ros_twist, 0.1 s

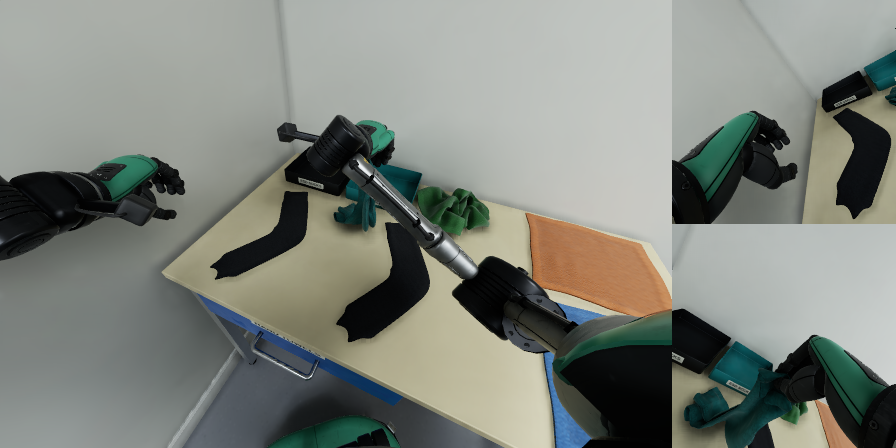R 565 -217 1054, 36 -33 -87, 65 -58 49, 0, tips 16 39 124, 21 53 126, 2 50 125, -13 47 122, -27 49 109. L 520 167 1048, 42 -10 -90, -87 24 -43, 30, tips 15 -24 124, 21 -70 125, 4 -69 125, -12 -70 121, -28 -72 109. Base. Head -15 40. Camera 122 -22 1332, 68 -20 -71, -26 -97 2

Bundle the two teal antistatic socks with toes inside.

right_twist: {linear: {x: -0.059, y: -0.008, z: -0.067}, angular: {x: 0.05, y: 0.11, z: 0.29}}
right_gripper: {position: 0.000}
right_thumb: {thumb_x: 0.000, thumb_y: 0.000, thumb_z: 0.000}
right_index: {index_x: 0.000, index_y: 0.000, index_z: 0.000}
right_middle: {middle_x: 0.000, middle_y: 0.000, middle_z: 0.000}
right_ring: {ring_x: 0.000, ring_y: 0.000, ring_z: 0.000}
right_little: {little_x: 0.000, little_y: 0.000, little_z: 0.000}
left_twist: {linear: {x: 0.000, y: 0.000, z: 0.000}, angular: {x: 0.00, y: 0.00, z: 0.00}}
left_gripper: {position: 0.030}
left_thumb: {thumb_x: 0.000, thumb_y: 0.000, thumb_z: 0.000}
left_index: {index_x: 0.000, index_y: 0.000, index_z: 0.000}
left_middle: {middle_x: 0.000, middle_y: 0.000, middle_z: 0.000}
left_ring: {ring_x: 0.000, ring_y: 0.000, ring_z: 0.000}
left_little: {little_x: 0.000, little_y: 0.000, little_z: 0.000}
cmd_vel: {linear: {x: 0.000, y: 0.000}, angular: {z: 0.00}}
head: {pan: 0.00, tilt: 0.00}
